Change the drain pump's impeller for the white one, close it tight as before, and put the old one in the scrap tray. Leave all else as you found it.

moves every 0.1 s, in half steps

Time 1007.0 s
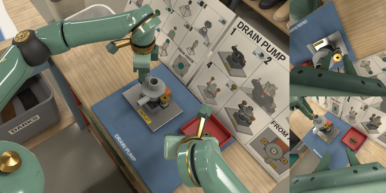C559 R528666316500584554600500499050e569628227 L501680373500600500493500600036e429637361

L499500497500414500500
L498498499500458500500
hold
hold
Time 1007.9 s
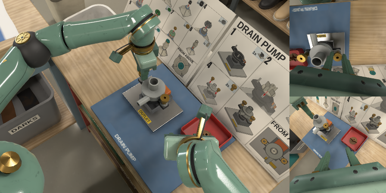C559 R528665316501584554600500499050e569628227 L500680373500600500464500593026e429638361

L500500500500570500500
L500500500500600500500
L501500498501608498500
L499500497503610499500
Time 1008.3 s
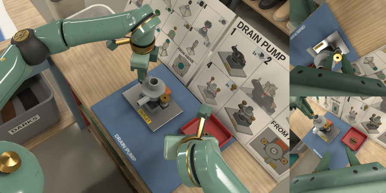C559 R528666316501584554600500499050e569628227 L500680373500600500527500596025e429635361

L499500497503610499500
L500498496501610498500
L500498496501610498500
L500498496501612498500
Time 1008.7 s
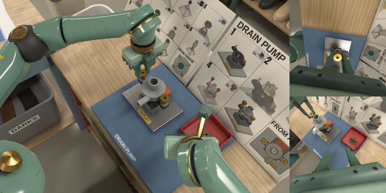C559 R528666316500584554600500499050e569628227 L501681373500600500589500545025e429632361

L498498495501612498500
L498498495501612498500
L498498495501610498500
L496498494501610498500
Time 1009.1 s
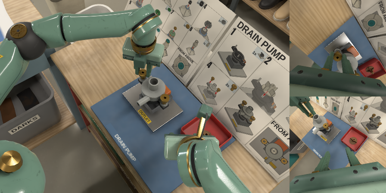C559 R529666316500584554600500499050e569628227 L501681373500600500594500465025e429629360

L496498494501612498500
L496498494501610498500
L496498494501610498500
L495498496500612500500
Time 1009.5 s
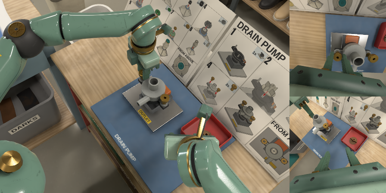C559 R529666316500584554600500499050e569628227 L501681373501600500537500407025e429626360

L495498496500610500500
L495498496502610501500
L495498498503610499500
L495498498503612499500
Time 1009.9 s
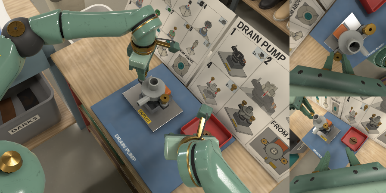C559 R528666316500584554600500499050e569628227 L501681373500600500457500410025e429624359

L495498498503610499500
L496498498503610499500
L496498500503610499500
L496498500503610499500
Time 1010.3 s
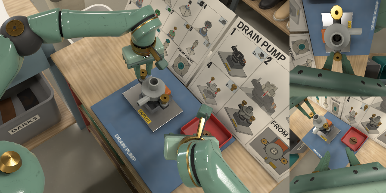C559 R528666316500584554600500499050e569628227 L501681373500600499404500470025e429623359

L497498501503610499500
L497498501503586499500
L498498499501542498500
L500498500501512498500
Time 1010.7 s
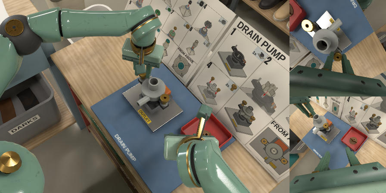C559 R528666316500584554600500499050e569628227 L500681373499600500404500529025e429622359

hold
hold
L500498500501500498514
L500498500501500498511
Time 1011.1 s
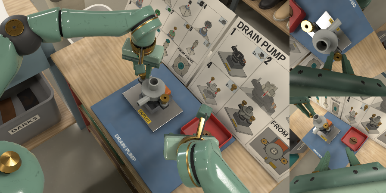C559 R528666316500584554600500499050e569628227 L500681373499600500405500530030e429622359

hold
L498498499
L498498499500474500500
L498498499500432500500e498508504
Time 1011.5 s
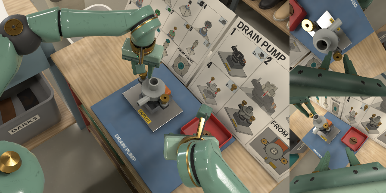C559 R528666316500584554600500499050e569628227 L500681373500600500403500523036e429622359

L498498499499400502500
L498500499497390501500
L501500498498390499500
L500498500500390500500
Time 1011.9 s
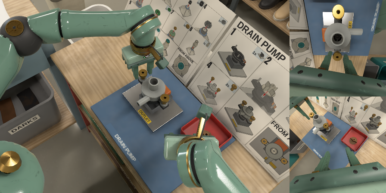C559 R528666316500584554600500499050e569628227 L501681373500600500415500448036e429624359

L498498499499390502500
L498498499499388502500
L498500499500388500500
L498500499500390500500
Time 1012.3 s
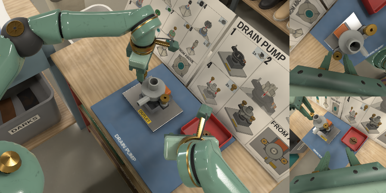C559 R528666316500584554600500499050e569628227 L500681373500600500481500402036e429625360

L498498499498390499500e498516505
L500498500499390502500
L499500497499390502500
L499500497499390502500
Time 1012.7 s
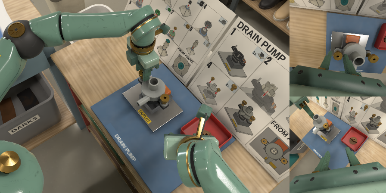C559 R528666316501584554600500499050e569628227 L500681373500600500559500419036e429628360

L498498499500388500500
L500498500500390500500
L498500499499390502500
L499500497497390501500
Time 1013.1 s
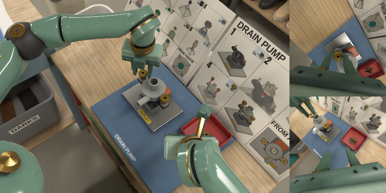C559 R528666316500584554600500499050e569628227 L500681373500600500599500488036e428630361

L499500497499390502500
L498498499499390502500
L500498500500388500500
L500498500500388500500e501522503
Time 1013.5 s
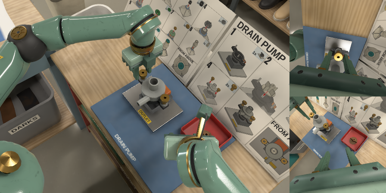C559 R528666316500584554600500499050e569628227 L500681373500600500576500565036e429632361

L498500499499390502500
L498500499497390501500
L498500499500390500500
L498500499499390502500
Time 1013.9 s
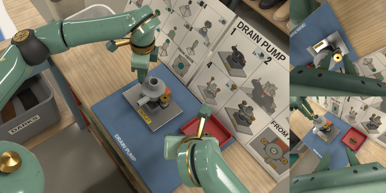C559 R528666316500584554600500499050e569628227 L500681373500600500503500600036e429636362

L499500497499416502500
L501498498500458500500
hold
hold
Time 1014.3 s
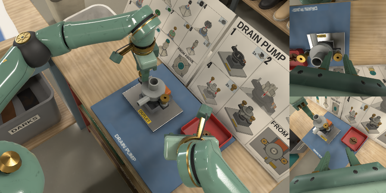C559 R528666316500584554600500499050e569628227 L500681373500600500464500593036e429638361

L498500499500502500464
hold
L498498499500500500500
hold
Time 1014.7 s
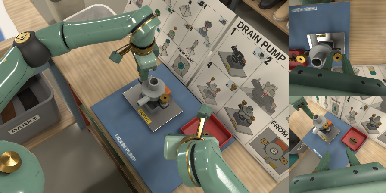C559 R528666316500584554600500499050e569628227 L500681373500600500465500594026e429638361

L498498499500524500500
L498498499500568500500
L499498497501600498500
L499498497501610498500
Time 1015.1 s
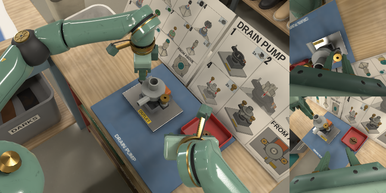C559 R528666316500584554600500499050e569628227 L500681373500600500507500600026e429636362

L499498497501612498500
L500498496502610501500
L500498496502610501500
L498498495501612498500
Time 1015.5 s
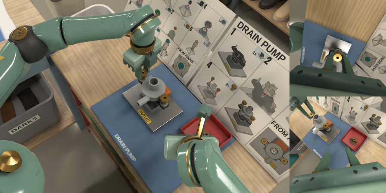C559 R528666316500584554600500499050e569628227 L500681373500600500578500563025e429632361

L498498495501612498500
L499498493501610498500
L499498493501612498500
L497498492501612498500
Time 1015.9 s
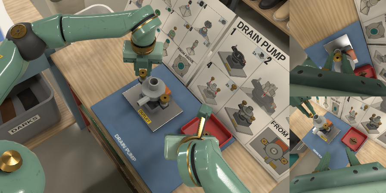C559 R528666316500584554600500499050e569628227 L501681373500600500599500485025e429629361

L497498492501610498500
L496498494500612500500
L494496493500612500500
L494496493500610500500
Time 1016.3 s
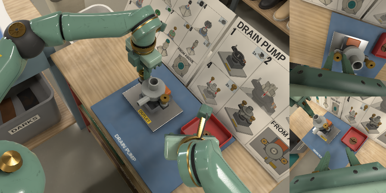C559 R529666316500584554600500499050e569628227 L501681373500600500556500417025e429627360

L494496493500610500500
L493496495502612501500
L493496495502612501500
L493496497503610499500
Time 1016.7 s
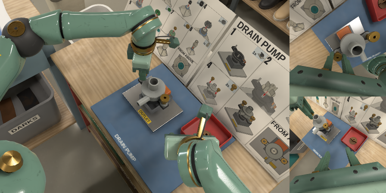C559 R529666316500584554600500499050e569628227 L501681373500600500476500403025e429625360

L495496498503610499500
L495496498502612501500
L495496498502612501500
L496496500503610499500
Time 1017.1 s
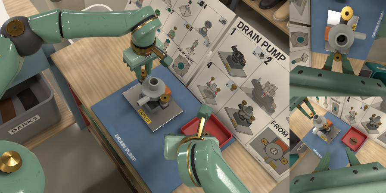C559 R528666316500584554600500499050e569628227 L501681373500600499412500452025e429623359

L496496500503610499500
L496496500503610497500
L498496499503586499500
L498496499501542498500
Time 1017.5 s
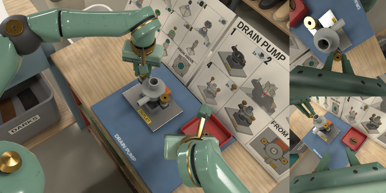C559 R528666316500584554600500499050e569628227 L500681373500600500403500525025e429622359

hold
hold
hold
hold
L498496499501500498515
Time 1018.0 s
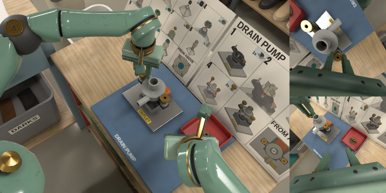C559 R528666316500584554600500499050e569628227 L500681373500600500404500529026e429622359

L498496499501500498511
hold
L500500500500500500500
L500500500500492500500
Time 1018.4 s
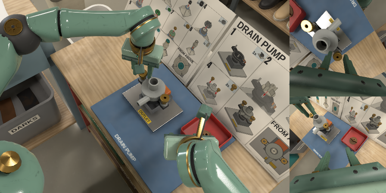C559 R528666316500584554600500499050e569628227 L500681373500600500404500529036e429622359

L498500499500454500500
L498498499499414502500e497512503
L498498499497394501500
L500500500497390501500
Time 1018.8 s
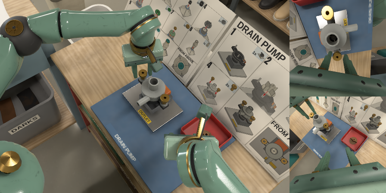C559 R528666316500584554600500499050e569628227 L500681373500600499406500467036e429623359

L500498500500388500500
L499498497500388500500
L499500497499390502500
L498500499499390502500
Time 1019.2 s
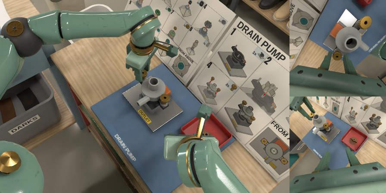C559 R528666316501584554600500499050e569628227 L500681373500600500461500408036e429625360

L498498499500390500500
L498498499500390500500
L498500499497390501500
L501500498497390501500
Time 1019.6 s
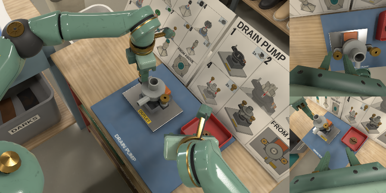C559 R528666316500584554600500499050e569628227 L500681373500600499541500409036e428626360

L500498500500390500500
L498498499500390500500
L498498499499390502500
L499500497499390502500
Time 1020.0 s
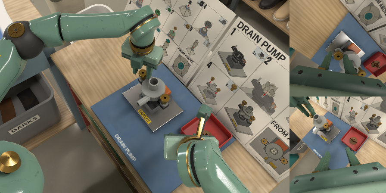C559 R528665316501584554600500499050e569628227 L500681373500600500595500468036e428628361

L501500498499388502500e499520502
L498500499499388502500
L498498499499390502500
L498498499500390500500
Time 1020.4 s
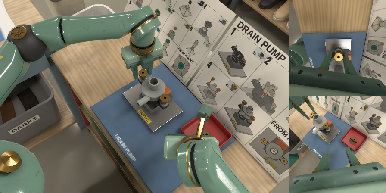C559 R528666316500584554600500499050e569628227 L500681373500600500587500549036e429632361

L498498499500390500500
L498500499497390501500
L500500500497390501500
L499500497499390502500
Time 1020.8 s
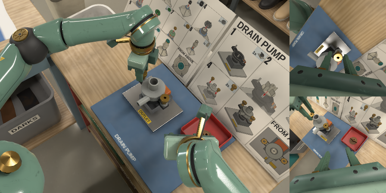C559 R528666316500584554600500499050e569628227 L500681373500600500524500597036e429635361

L499500497499390502500
L498498499500396500500
L498498499500434500500
hold
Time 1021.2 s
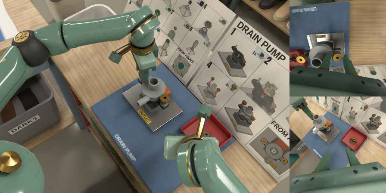C559 R528666316500584554600500499050e569628227 L500681373500600500465500594036e429637362

hold
L500500500500500500464
hold
hold
L499498497
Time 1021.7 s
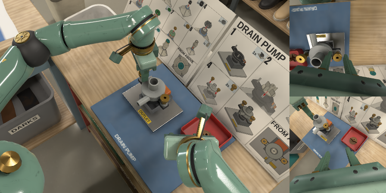C559 R528666316500584554600500499050e569628227 L500681373500600500464500593036e429637362

hold
hold
hold
hold
L498498499500508500500
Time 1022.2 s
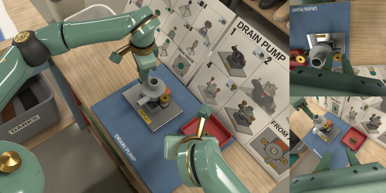C559 R528666316500584554600500499050e569628227 L500681373500600500465500594026e429637362

L498498499500546500500
L499498497500588500500
L499498497501606498500
L499498497501610498500
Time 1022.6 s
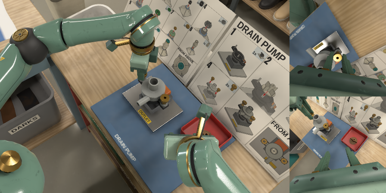C559 R528666316500584554600500499050e569628227 L500681373500600500527500596026e428635362

L500498496503612499500
L500498496502612501500
L499498493501610498500
L499496493501610498500
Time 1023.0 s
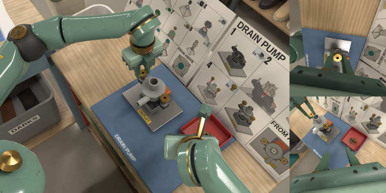C559 R529666316500584554600500499050e569628227 L500681373500600500589500545025e428632361

L499496493500612500500
L497496492500612500500
L497496492501610498500
L495496491501610498500
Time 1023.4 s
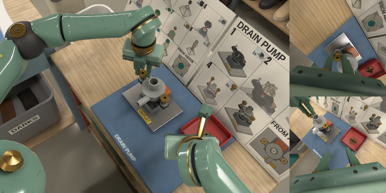C559 R529666316500584554600500499050e569628227 L501681374500600501594500465025e429629361

L495496491500612500500
L495496491500612500500
L495496491500610500500
L492496492500610500500e500494500
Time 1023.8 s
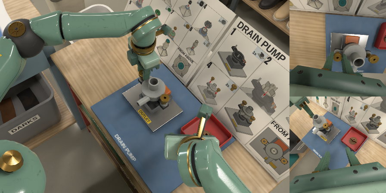C559 R529666316500584554600500499050e569628227 L501681373501600500538500407025e429626360

L492496492500612500500e496496500
L492496494502612501500e498492499
L493496495502612501500e499492497
L493496497502612501500
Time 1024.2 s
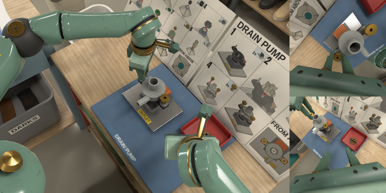C559 R529666316500584554600500499050e569628227 L501681373500600500458500409025e429625360

L493496497502612501500
L495496496500614500500
L498496495500614500500
L499496493500614500500
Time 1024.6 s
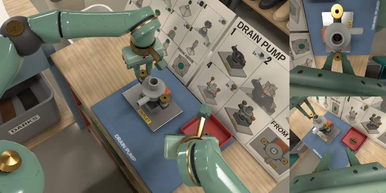C559 R528666316500584554600500499050e569628227 L501681373500600500405500470026e428624359

L495496496502612501500
L497496497501606498500
L496496498501566498500
L498498499501526498500
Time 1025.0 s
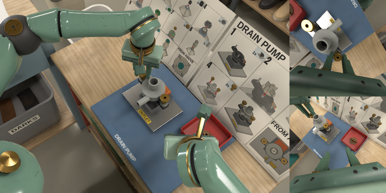C559 R528666316500584554600500499050e569628227 L500681372500600500404500529026e429622359

hold
L498498499
L498498499500498500514
L498498499500498500510
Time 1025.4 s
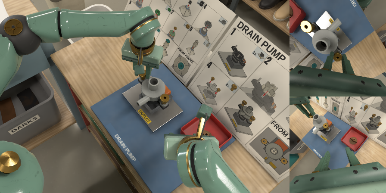C559 R528666316500584554600500499050e569628227 L500681373500600500405500530039e428622359

hold
hold
L500494500
L498474499
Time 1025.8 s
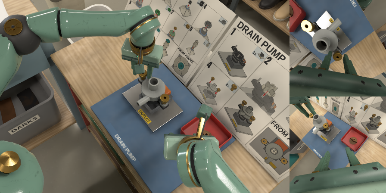C559 R528666316500584554600500499050e569628227 L500680373500600500404500529036e428622359

L496456498500496500500
L489454506502476495504
L476464516505452489503
L466476522504434482500
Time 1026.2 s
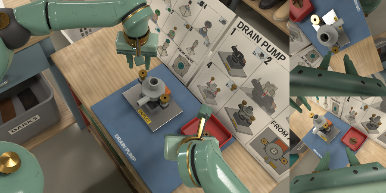C559 R528666316500584554600500499050e569628227 L497672375506600503400506505039e424618360

L464486523501426478500
L463490525499424478500
L464490523497424477504
L462492522493424475500
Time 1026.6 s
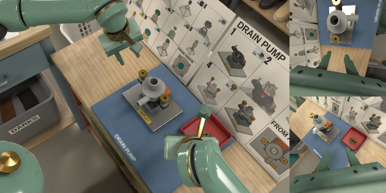C559 R528666316500584554600500499050e569628227 L489670380520597510415522451043e408620365

L461492524492424474500
L461490524488424473500
L461490524486426472503
L461490524484426471500
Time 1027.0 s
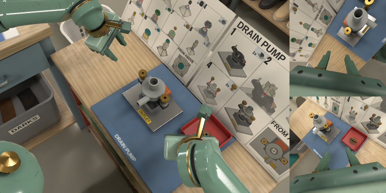C559 R528666316500584554600500499050e569628227 L481668385533593516460529413046e393625367

L461490524481428468500
L461490524478430466500
L463490525478432466504
L464490521477436468500
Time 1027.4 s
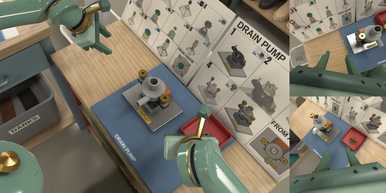C559 R528666316500584554600500499050e569628227 L473666391545586523516518403050e379631366

L467490520476442470500
L474492515480456476500
L483494510486472483500
L491498505493486490500
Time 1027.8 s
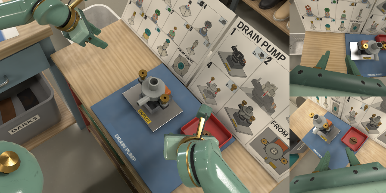C559 R528666316500584554600500499050e569628227 L468665394552581526544500410050e370635364

L497498501
hold
hold
hold
